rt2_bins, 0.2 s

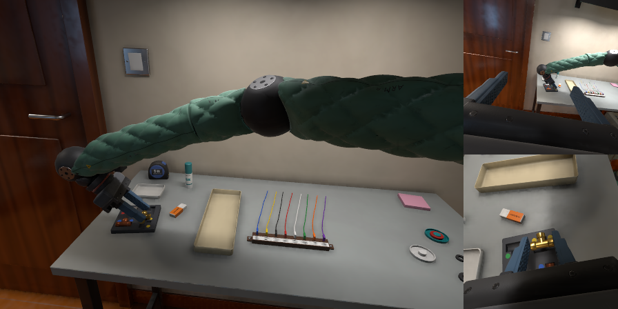R 890 -4 49, -40 -58 -71, -83 56 1, 39. L 646 531 394, 67 -74 -7, -74 -67 -6, 110. Camera 268 198 495, 71 -59 -40, -63 -78 3

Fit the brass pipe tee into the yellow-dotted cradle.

0 129 128 125 127 128 128 187 128 128 128 128 128 128 0
